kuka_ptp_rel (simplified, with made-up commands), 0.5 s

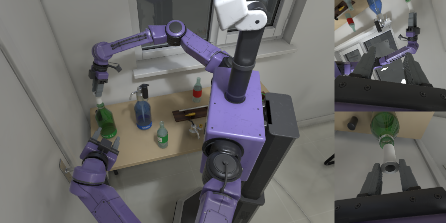R joints 113 29 59 67 -36 -72 2, 671 -166 322, 23 28 -93, -72 70 3, 36. L joints 93 88 99 121 134 62 72, 443 185 463, 20 -91 -35, 86 0 51, 56. Torso joints 833. Base. Camera 138 610 1075, 16 -68 -72, -98 -21 -2

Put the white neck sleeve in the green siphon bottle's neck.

R: PTP_REL {A1 0.00, A2 -0.13, A3 -0.28, A4 -0.19, A5 0.09, A6 -0.25, A7 -0.57}
R: GRIP(29.0)
L: PTP_REL {A1 -0.02, A2 -0.07, A3 -0.01, A4 -0.09, A5 -0.01, A6 0.02, A7 -0.03}
